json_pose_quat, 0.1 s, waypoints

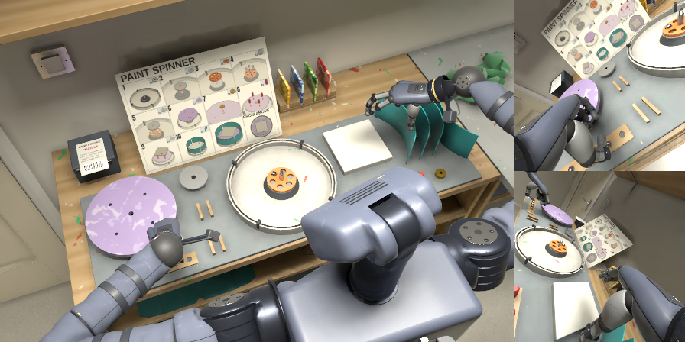R 541 -322 179, 15 20 -97, 57 78 25, 96, tips 15 -12 123, 24 105 124, 6 106 125, -10 40 66, -21 39 60. L 404 295 75, 1 0 -100, -100 1 -1, 17, tips 17 -25 106, 17 -70 107, 6 -44 74, -10 -40 66, -21 -39 60. Base. Camera -208 246 1199, 56 -15 -82, -30 -95 -3
{"right": {"position": [0.541, -0.322, 0.179], "rotation": [0.040, 0.308, 0.943, 0.119], "gripper": 0.096, "thumb": [0.015, -0.012, 0.123], "index": [0.024, 0.105, 0.124], "middle": [0.006, 0.106, 0.125], "ring": [-0.010, 0.040, 0.066], "little": [-0.021, 0.039, 0.060]}, "left": {"position": [0.404, 0.295, 0.075], "rotation": [0.002, -0.702, 0.712, -0.004], "gripper": 0.017, "thumb": [0.017, -0.025, 0.106], "index": [0.017, -0.070, 0.107], "middle": [0.006, -0.044, 0.074], "ring": [-0.010, -0.040, 0.066], "little": [-0.021, -0.039, 0.060]}, "base": [0.000, 0.000, 0.000]}

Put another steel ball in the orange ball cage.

{"right": {"position": [0.541, -0.322, 0.178], "index": [0.023, 0.106, 0.124], "middle": [0.005, 0.106, 0.125], "ring": [-0.010, 0.041, 0.066]}, "left": {"position": [0.393, 0.317, 0.053], "rotation": [0.001, -0.706, 0.708, -0.002], "gripper": 0.018, "ring": [-0.010, -0.041, 0.065], "little": [-0.021, -0.040, 0.059]}}
